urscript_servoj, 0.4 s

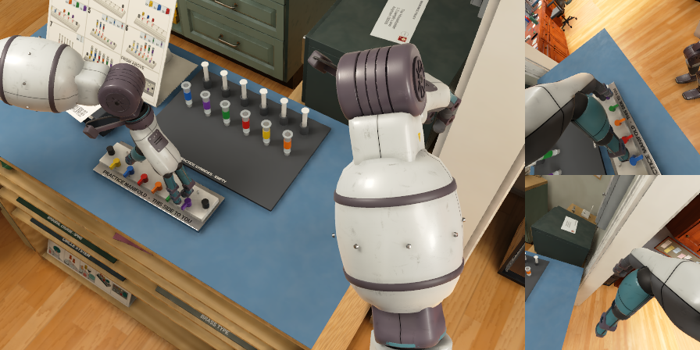R joints 114 31 -46 91 57 -110 42, 791 -155 494, 0 0 -100, 100 0 0, 119, tips 21 -14 152, 30 130 154, 6 130 155. L joints 128 70 -112 117 101 -61 -30, 577 310 93, -8 27 -96, -29 92 28, 119, tips 21 14 152, 34 -130 154, 8 -133 154. Torso joints 469. Base. Camera 285 -440 1189, 36 44 -82, 76 -65 -2
servoj([1.9973, 0.5408, -0.8106, 1.5880, 0.9969, -1.9140, 0.7305]) # right
rq_move(0) # right
set_thumb([0.021, -0.014, 0.152]) # right
set_index([0.030, 0.130, 0.154]) # right
set_middle([0.006, 0.130, 0.155]) # right
servoj([2.2377, 1.2264, -1.9603, 2.0424, 1.7544, -1.0714, -0.5246]) # left
rq_move(0) # left
set_thumb([0.021, 0.014, 0.152]) # left
set_index([0.034, -0.130, 0.154]) # left
set_middle([0.008, -0.133, 0.154]) # left
set_torso([0.469])
set_base([0.000, 0.000, 0.0000])

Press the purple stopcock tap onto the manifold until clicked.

servoj([1.9944, 0.5413, -0.8111, 1.5884, 0.9968, -1.9124, 0.7308]) # right
servoj([2.2258, 1.2068, -1.9587, 2.0444, 1.7385, -1.0567, -0.4911]) # left
set_thumb([0.021, 0.014, 0.153]) # left
set_middle([0.009, -0.130, 0.155]) # left
set_base([0.000, 0.000, 0.0002])
